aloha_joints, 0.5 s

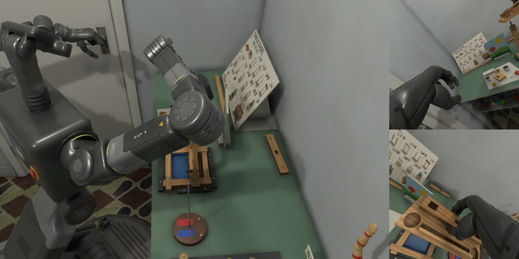R joints 140 41 -110 118 -87 101 -71, 412 -204 338, -2 -1 -100, 74 -67 -1, 26, tips 15 26 124, 23 67 125, 7 67 125, -10 43 56, -22 42 51. L joints 81 107 -58 136 97 -40 11, 366 312 312, 38 -18 -91, -82 38 -43, 22, tips 15 -28 124, 24 -66 125, 6 -65 125, -10 -40 66, -21 -39 60. Torso joints 276. Base. Camera -154 -791 1021, 49 51 -71, 72 -69 0
[1.413, 1.860, -1.016, 2.380, 1.695, -0.693, 0.197, 0.23, 0.015, -0.028, 0.124, 0.024, -0.066, 0.125, 0.006, -0.065, 0.125, -0.010, -0.040, 0.066, -0.021, -0.039, 0.060, 2.446, 0.711, -1.912, 2.053, -1.523, 1.759, -1.239, 0.27, 0.015, 0.026, 0.124, 0.023, 0.067, 0.125, 0.007, 0.067, 0.125, -0.010, 0.043, 0.056, -0.022, 0.042, 0.051, 0.276, 0.000, 0.000, 0.000]

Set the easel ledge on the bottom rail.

[1.413, 1.861, -1.016, 2.380, 1.696, -0.692, 0.196, 0.24, 0.015, -0.028, 0.124, 0.024, -0.066, 0.126, 0.006, -0.065, 0.125, -0.010, -0.040, 0.066, -0.022, -0.039, 0.059, 2.449, 0.691, -1.922, 2.072, -1.510, 1.729, -1.231, 0.12, 0.018, 0.052, 0.115, 0.022, 0.053, 0.121, 0.006, 0.054, 0.120, -0.010, 0.042, 0.056, -0.021, 0.042, 0.051, 0.276, 0.000, 0.000, 0.000]
